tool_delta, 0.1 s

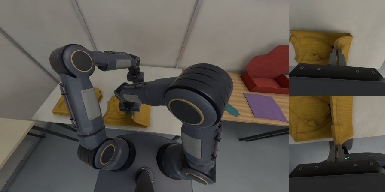R -74 571 252, 7 100 -1, 99 -7 -9, 5. L -53 571 475, 7 100 0, 99 -7 -9, 4. Base. Head 6 56. Camera 795, 0 83 56, 100 0 0

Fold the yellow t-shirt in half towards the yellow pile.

R500469508498500500499 L500469508498500500496 B500500500
